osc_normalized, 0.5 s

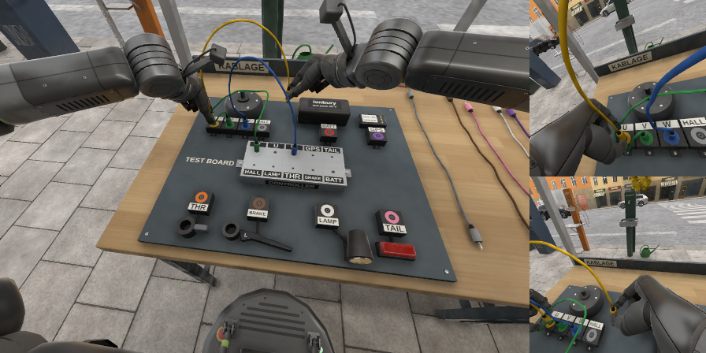R 600 10 131, 4 66 -75, 100 -5 0, 1, tips 14 36 125, 16 59 127, 7 45 66, -10 42 58, -22 41 53. L 573 216 65, 9 -21 -97, -92 -39 0, 10, tips 15 -29 124, 15 -65 125, 6 -43 74, -10 -40 66, -22 -39 59. Base. Camera 150 11 417, 56 9 -82, 12 -99 -2

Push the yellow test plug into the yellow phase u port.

[0.000, 0.000, 0.000, 0.000, 0.000, 0.000, 1.00, 0.000, 0.000, 0.000, 0.000, 0.000, 0.000, 0.000, 0.000, 0.000, 0.000, 0.000, 0.000, 0.000, 0.000, 0.000, 0.003, 0.002, 0.006, 0.000, 0.000, 0.000, 1.00, 0.004, -0.048, 0.000, 0.010, 0.059, 0.002, 0.000, 0.000, 0.000, 0.000, 0.000, 0.000, 0.000, 0.000, 0.000, 0.000, 0.000, 0.000]
